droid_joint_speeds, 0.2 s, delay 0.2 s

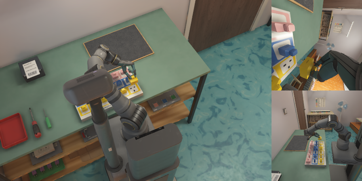R joints -41 40 -49 104 -20 86 66, 336 -103 129, -78 -6 -62, 7 -100 2, 3, tips 13 27 104, 13 51 105, 5 34 54. Torso joints 487. Base. Camera -490 184 1415, 49 -18 -85, -38 -92 -3

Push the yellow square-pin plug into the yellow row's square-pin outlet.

[0.04, 0.09, 0.06, 0.01, 0.05, -0.09, 0.04, 1.00, 0.000, 0.000, 0.000, 0.000, 0.000, 0.000, 0.000, 0.000, 0.000, 0.000, 0.000, 0.000, 0.00]
